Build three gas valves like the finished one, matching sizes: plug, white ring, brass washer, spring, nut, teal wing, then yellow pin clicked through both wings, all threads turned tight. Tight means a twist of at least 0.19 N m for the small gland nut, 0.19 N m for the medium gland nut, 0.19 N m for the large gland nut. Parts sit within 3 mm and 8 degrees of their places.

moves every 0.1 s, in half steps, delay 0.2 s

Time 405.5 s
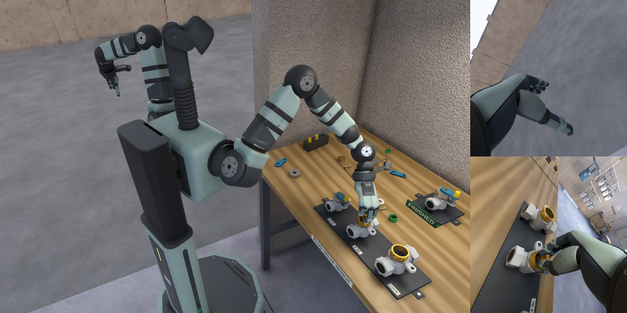C536 R588683412497600500499500400006t513529604i521546606m506549606r492537547e539585447 L354636580498600502540503409081t513510603i518411604m503411605r489410602e419568525

Rt500499500i500502500m500501500
Rt500498500i500502500m500501500
Rt500494500i500506500m500506500
R500500498t500489500i500514499m500510499r500499504
Rt500487500i500515499m500511499
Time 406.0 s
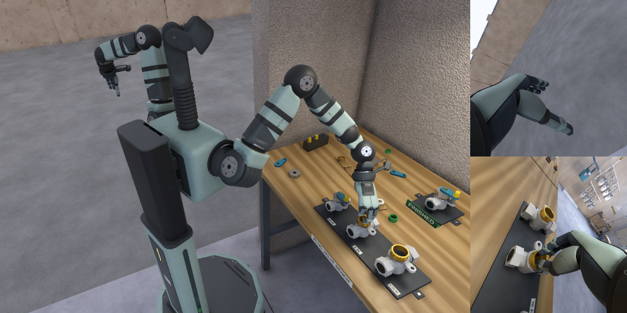C536 R588683413497600500499500400009t513528604i520548605m505551606r492537547e538585447 L353636580498600502540502409081t513510603i518411604m503411605r489410602e419568525

Rt500488500i499514499r500499504
Rt500498500i499504500m500501500r500499504
Rt500503501i500498501m500498501r500499504
Rt500505500i500496501m500497500r500499504
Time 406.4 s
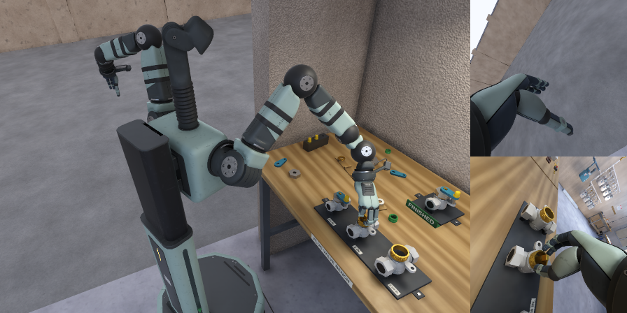C536 R588683413497600500499500400034t513515604i520563604m505561605r492535551e539585447 L354636580498600502540502409081t513510603i518411604m503411605r489410602e419568525

Rm500498500
Ri500498500
hold
hold
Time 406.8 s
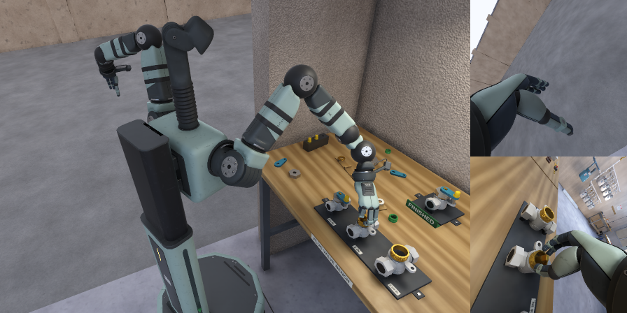C536 R588683412497600500499500400026t513520604i520558605m505559605r492534555e539585447 L354636580498600502540503409081t513510603i518411604m503411605r489410602e419568525

hold
R500494498m500498500 L498494498
R500482498e500484502 L498480498e502482502
R500464498m500499500e502466502 L500464498e502464502
R498454498e502456500 L499454496e502454502
R498454498m500501500e500456500 L497456496e500456500
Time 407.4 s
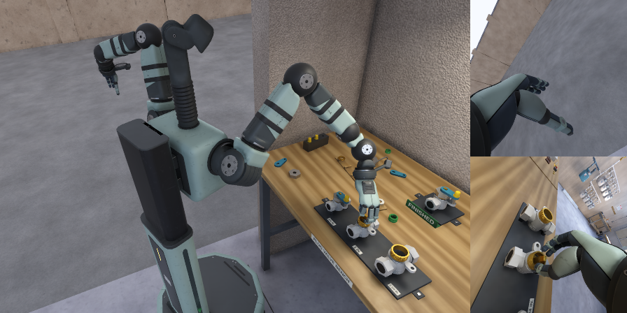C536 R588679412497600500499500400025t513520604i520558605m505557605r492534555e538581447 L354632581498600502540503409081t513510603i518411604m503411605r489410602e419565525

R500462498e504462501 L498462498e500458502
R500476498e504476501 L500476498e500472502
L500492498
hold
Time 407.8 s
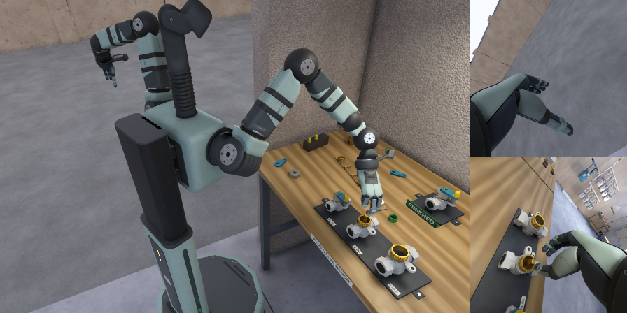C536 R588671412497600500499500400025t513520604i520558605m505558605r492534555e539573447 L353624580498600502540503409081t513510603i518411604m503411605r489410602e419556525

hold
hold
hold
R510498515500494500500
R524500535500486500500t500498500i500502500m500502500
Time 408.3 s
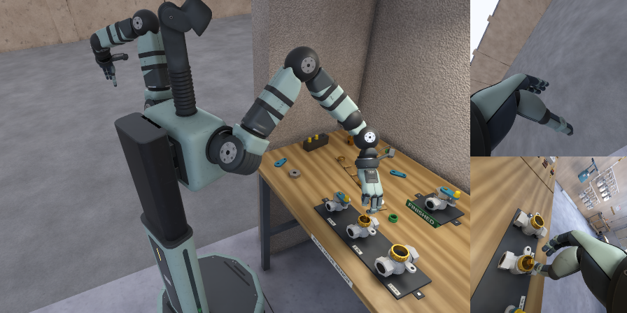C536 R588671412497600500499500400025t513520604i520558605m505558605r492534555e539573447 L353624580498600502540502409081t513510603i518411604m503411605r489410602e419556525

R540518560500476498500t500494500i500506500m500506500
R551536579500468498500i500506500m500506500
R558550588502466498500
R558554588502466498500
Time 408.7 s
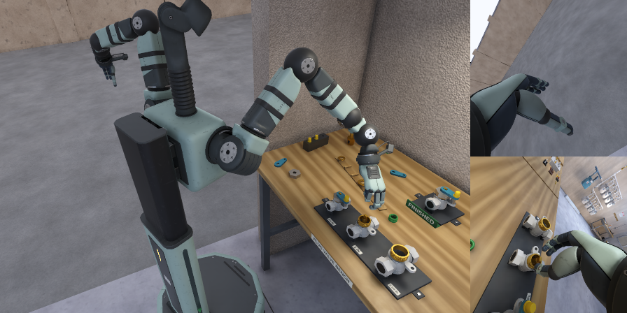C536 R594673422498600500512500401032t513517604i520562605m505562605r492534555e540578454 L353624580498600502540503409081t513510603i518411604m503411605r489410602e419556525

R555552580502466498500
R550550573500470498500
R537542557500476498500
R527536542502482498500
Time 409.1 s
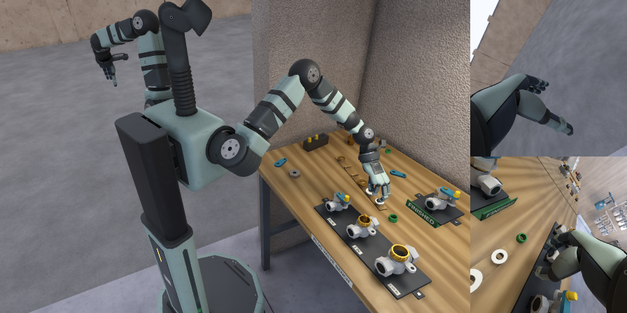C536 R606685440499600500536500407037t513515604i520564605m505565605r492534555e545589462 L354624580498600502540502409081t513510603i518411604m503411605r489410602e419556525

R516528524502490498500
R507522509500496498500
R502512502
hold
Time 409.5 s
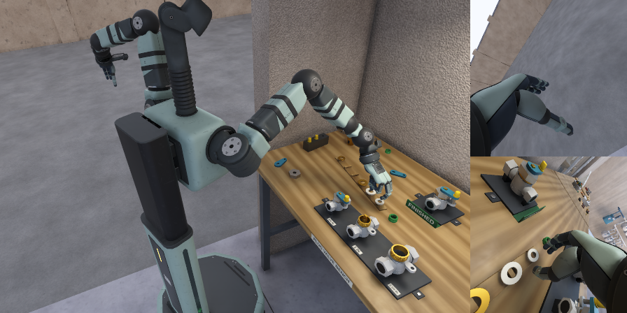C536 R611693449500600500546500411037t513515604i520565605m505565605r492534555e547596465 L353624580498600502540502409081t513510603i518411604m503411605r489410602e419556525

hold
hold
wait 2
R508508489502498500500
R515516479
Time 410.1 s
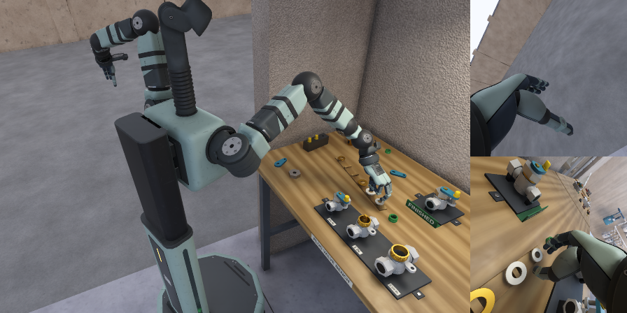C536 R612694449500600500546500411037t513515604i520565605m505565605r492534555e547597465 L353624580498600502540502409081t513510603i518411604m503411605r489410602e419556525

R513522482
R505524491
R500528498
R498526500
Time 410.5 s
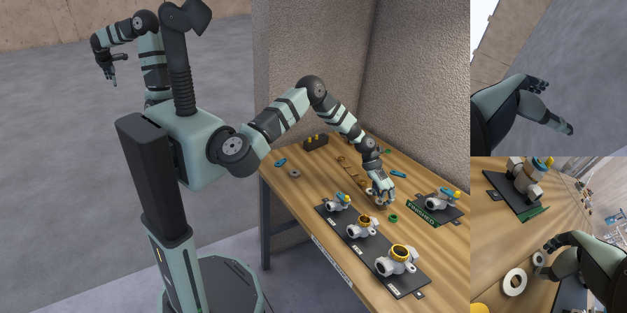C536 R614699446500600500547500412037t513515604i520565605m505565605r492534555e550600464 L354624580498600502540503409081t513510603i518411604m503411605r489410602e419556525

R500516500
R500504498
Rt500499501
hold
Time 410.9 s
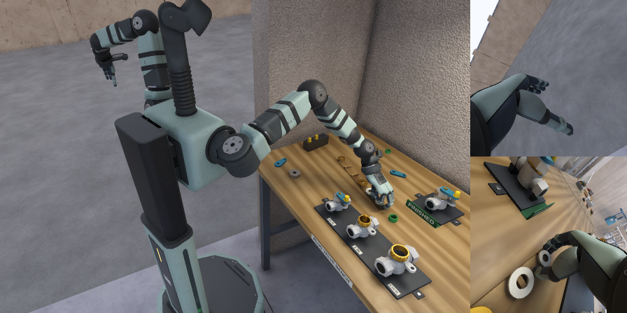C536 R614701446500600500547500412038t513514604i520565605m505564605r492534555e551603464 L353624580498600502540502409081t513510603i518411604m503411605r489410602e419556525

Rt500501500i500498500m500499500
R498498498t500505500i500495500m500495500
R498494498
R500492498i500495500m500495500
Rt500504500i500495500m500495500
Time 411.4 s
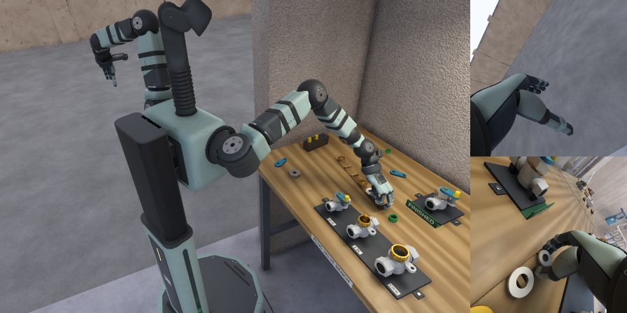C536 R614701447500600501547501412031t513517604i520561605m505561605r492534555e551602464 L354624580498600502540502409081t513510603i518411604m503411605r489410602e419556525

Rt500504500
Rt500502500i500499500m500499500
Rt500506499i500498499m500498499r500500498
Rt500507498
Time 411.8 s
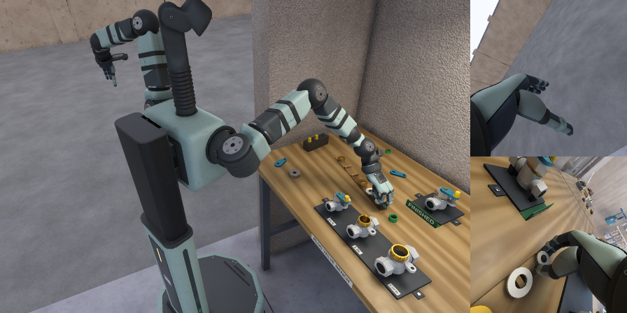C536 R614700447500600500547500412025t513520605i520557605m505558606r492534555e550602464 L353624580498600502540502409081t513510603i518411604m503411605r489410602e419556525

R500496498t501508498i499496499m500495498r500500497
R498490498
R497480496i499495500r500500498
R497470496t500507499i500495499r500500498
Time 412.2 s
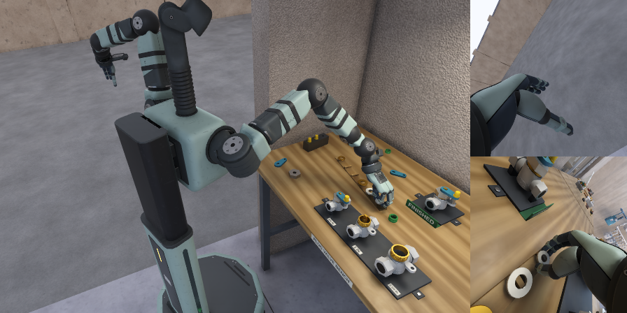C536 R614700447500600500547500412023t513521604i520557605m505557605r492534552e550601464 L354624580498600502540503409081t513510603i518411604m503411605r489410602e419556525

R500466498m500496499r500500498
R500468498t500508498r500500498
R500480498t501509498r500500498
hold
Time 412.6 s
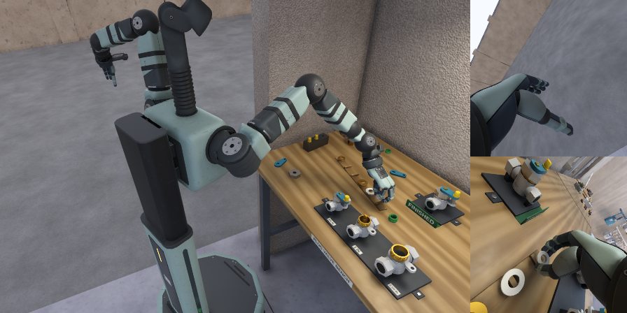C536 R614693446500600500547500412023t512521604i520556605m505557605r492534550e548596463 L353624580498600502540502409081t513510603i518411604m503411605r489410602e419556525

Rr500501498
hold
R497496496
R487480484502498502500
R477462467502496502500i499496499r499501499
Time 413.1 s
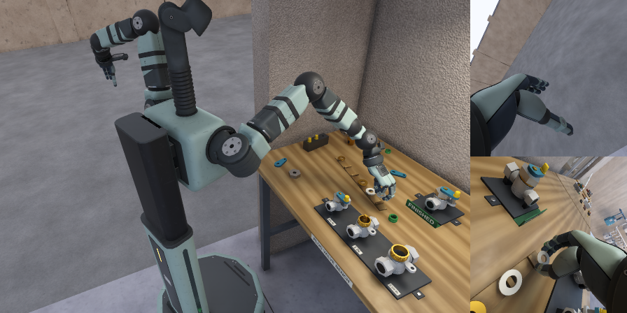C536 R614692446500600500547500412023t512521604i520556605m505557605r492535548e548596463 L354624580498600502540502409081t513510603i518411604m503411605r489410602e419556525

R458450440502492500500e470436478
R441448420502488500500
R431450410502486502500
R431454408502486502500
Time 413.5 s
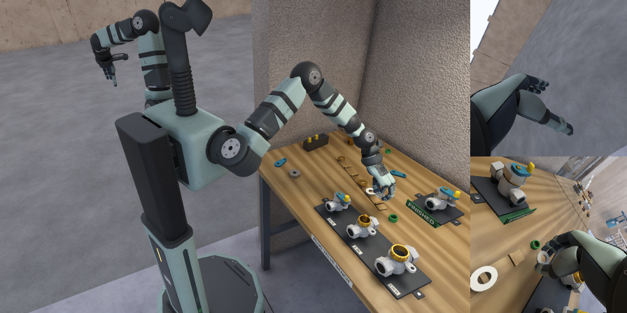C536 R606683435500600502552501415023t512521604i520556605m505557605r491536547e542583458 L353624580498600502540503409081t513510603i518411604m503411605r489410602e419556525

R436464415502488502500
R446476428502490502500
R456488442502492502500
R466500455502494500500
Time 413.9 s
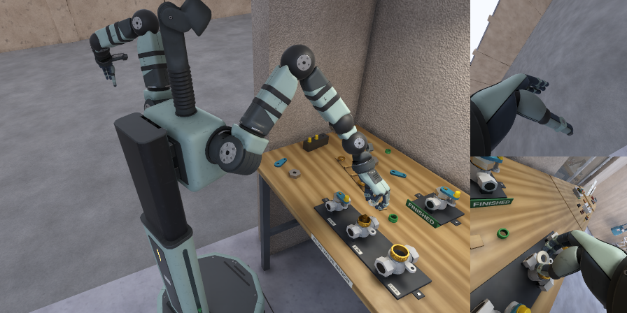C536 R592674416499600504560503420023t512521604i520556605m505557605r491536547e535570447 L353624580498600502540503409081t513510603i518411604m503411605r489410602e419556525

R482514475
R494522489
R497516496
hold
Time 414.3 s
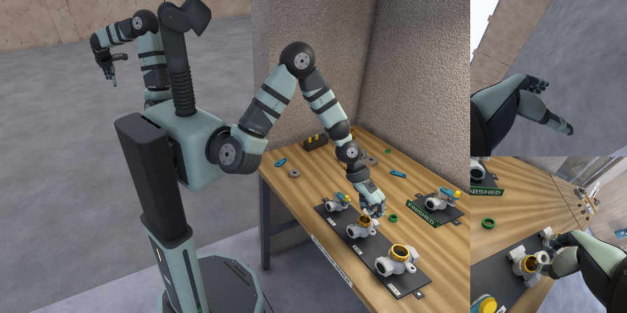C536 R589677412500600505562504422023t512521604i520556605m505557605r491536547e536569443 L353624580498600502540503409081t513510603i518411604m503411605r489410602e419556525

hold
hold
hold
hold
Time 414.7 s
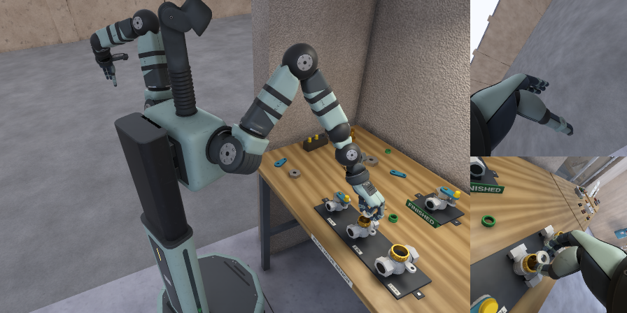C536 R589677412500600504562504422023t512521604i520556605m505557605r491536547e536569443 L353624580498600502540503409081t513510603i518411604m503411605r489410602e419556525

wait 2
R499504504498500498500
R496506511497500496500t502509498
hold
R498502502
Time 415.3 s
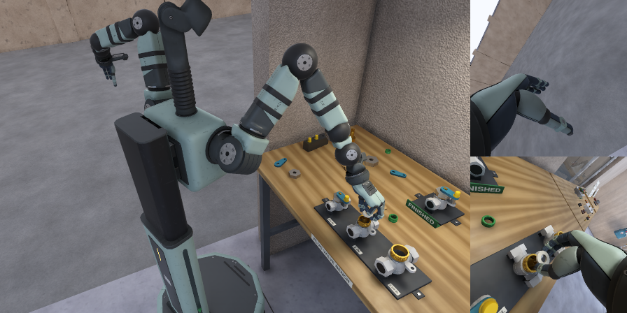C536 R588678413501600503562502421023t513521604i520556605m505557605r491536547e537570445 L353624580498600502540503409081t513510603i518411604m503411605r489410602e419556525

R499504496
R501508492
R501512494
R499514496
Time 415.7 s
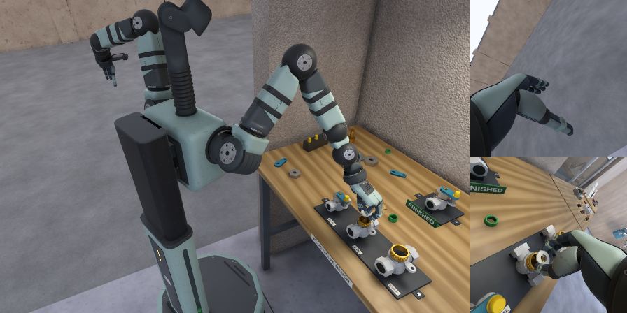C536 R588679413501600503562502421023t513521604i520556605m505557605r491536547e537571445 L353624580498600502540502409081t513510603i518411604m503411605r489410602e419556525

R498514498
R498512498
R500508500
hold
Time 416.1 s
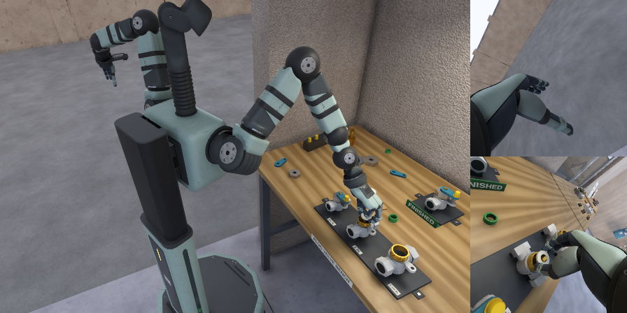C536 R588682413501600503562502421023t513521604i520556605m505557605r491536547e540573446 L353624580498600502540502409081t513510603i518411604m503411605r489410602e419556525

hold
R496500501
R496500499
R497500496
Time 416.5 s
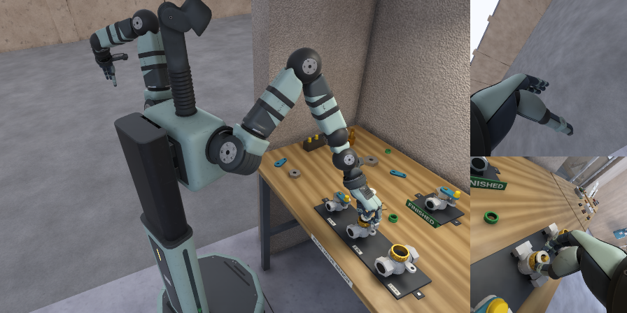C536 R588682413501600503562502421023t513521604i520556605m505557605r491536547e540573446 L353624580498600502540503409081t513510603i518411604m503411605r489410602e419556525

R501500494
hold
R502500498
R500500500
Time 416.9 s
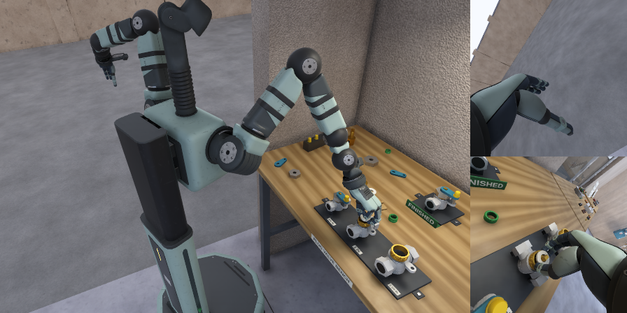C536 R588682412501600503562502421023t513521604i520556605m505557605r491536547e540573446 L353624580498600502540502409081t513510603i518411604m503411605r489410602e419556525

hold
Rt500506499i499497500m500497500
R500502498t500502500i500499500m500499500
Rt500499500i500501500m500501500
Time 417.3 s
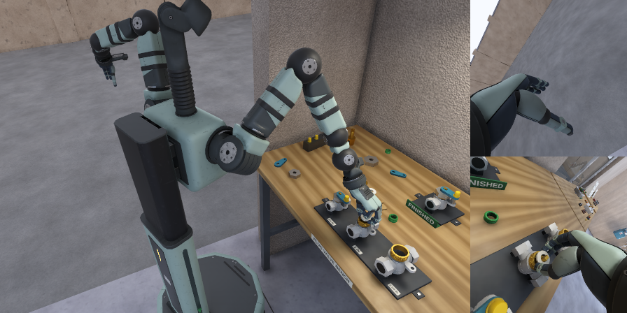C536 R588682413501600503562502421023t513521604i520556605m505557605r491536547e540573446 L353624580498600502540502409081t513510603i518411604m503411605r489410602e419556525

hold
Ri500501500m500502500
Rt500499500i500501500m500502500
Rt500497500i500503500m500504500
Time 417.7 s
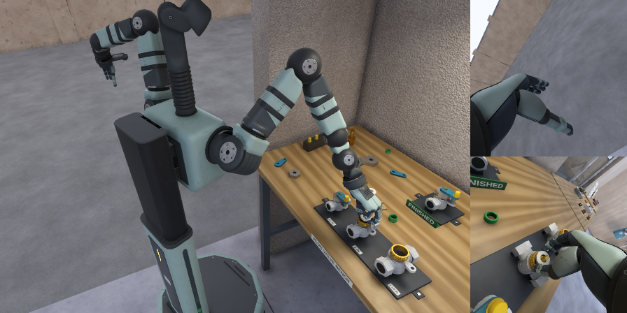C536 R588683413501600503562502421026t513519604i520558605m505557605r491536547e540573446 L353624580498600502540502409081t513510603i518411604m503411605r489410602e419556525

Rt500494500i500506500m500508501r500499502
Rt500495500i500506500m500509501r500499504
Rt500497500m500505501
Rm500501500r501499505
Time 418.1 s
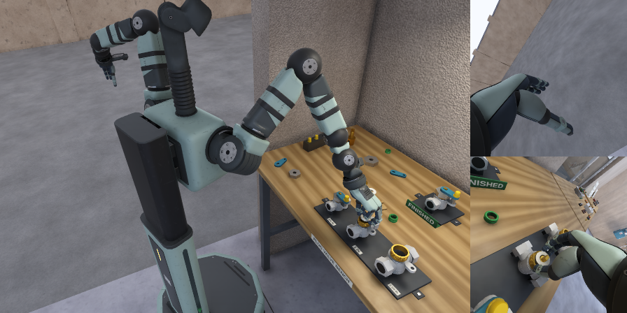C536 R588683413501600503562502421034t513516604i520562605m505563605r491536548e540573446 L353624580498600502540502409081t513510603i518411604m503411605r489410602e419556525

Rr501499504
Rr500499504
hold
Rr500500502
